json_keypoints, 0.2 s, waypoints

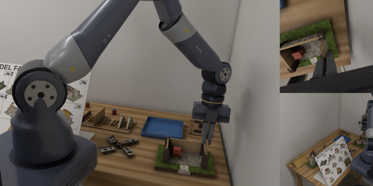R 359 -387 917, -9 -2 -100, 16 -99 0, 5. Base. Camera -396 -391 1305, 90 29 -32, 32 -94 6
{"arm": {"points": [370.4, -385.2, 1036.6, 357.2, -374.7, 917.2, 361.2, -399.3, 917.2]}, "base": [0.0, 0.0, 0.000]}

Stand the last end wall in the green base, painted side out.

{"arm": {"points": [370.6, -384.3, 1029.8, 357.4, -376.4, 910.3, 360.7, -396.1, 910.3]}, "base": [0.6, 0.9, 0.001]}
